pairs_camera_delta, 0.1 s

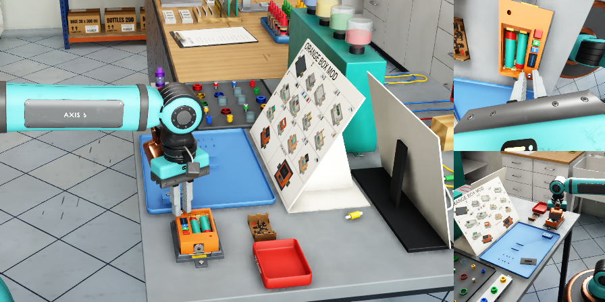R -94 118 1321, -1 89 45, -83 25 -50, 14. Camera 756, 1 -89 -45

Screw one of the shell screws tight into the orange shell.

position x=+0 y=+0 z=+0 rotation rx=+0.3 ry=-32.6 rz=-16.4
